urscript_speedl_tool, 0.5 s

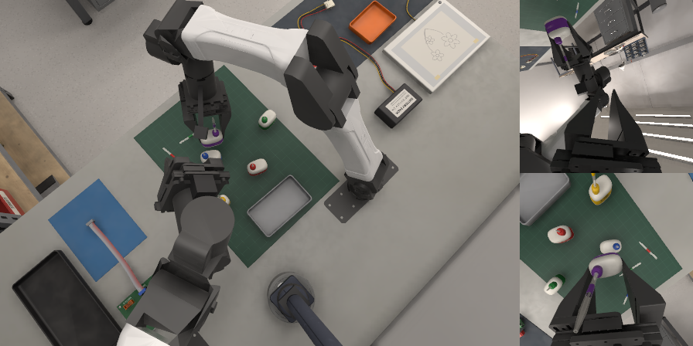R -105 661 235, -1 94 -34, -97 -9 -22, 46. L -140 511 131, -30 30 91, -84 -52 -11, 20. Camera 1556, 0 97 22, 100 0 0

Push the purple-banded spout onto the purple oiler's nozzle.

speedl(in_tool([-0.069, -0.095, 0.100, 0.36, -0.04, -0.54]), a=5) # right
rq_move(107) # right
speedl(in_tool([0.127, -0.039, 0.199, 1.21, 0.57, 0.71]), a=5) # left
rq_move(187) # left
